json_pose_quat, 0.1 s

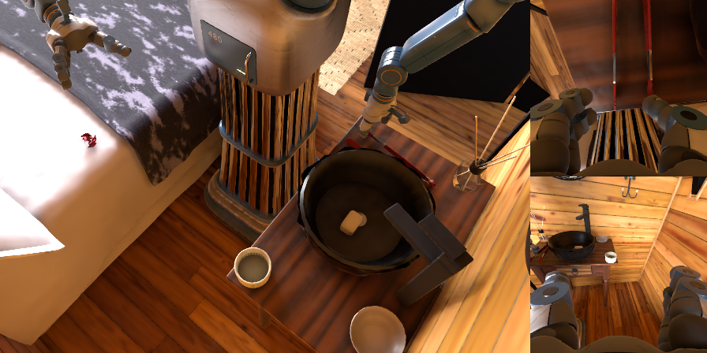R 467 -125 352, 21 94 -27, 98 -20 6, 115, tips 0 -72 116, 15 70 117, -15 70 117. L 12 379 73, 0 1 -100, 100 -9 0, 57, tips 0 40 115, 15 -40 117, -15 -40 117. Camera 742 565 978, -39 -31 -87, -62 79 0
{"right": {"position": [0.467, -0.125, 0.352], "rotation": [0.364, -0.605, -0.518, -0.483], "gripper": 0.115, "thumb": [0.000, -0.072, 0.116], "index": [0.015, 0.070, 0.117], "middle": [-0.015, 0.070, 0.117]}, "left": {"position": [0.012, 0.379, 0.073], "rotation": [0.002, -0.739, -0.674, -0.002], "gripper": 0.057, "thumb": [0.000, 0.040, 0.115], "index": [0.015, -0.040, 0.117], "middle": [-0.015, -0.040, 0.117]}}

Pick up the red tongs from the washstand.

{"left": {"position": [0.023, 0.399, 0.062], "rotation": [0.002, -0.728, -0.685, -0.002], "gripper": 0.058, "thumb": [0.000, 0.041, 0.115]}}
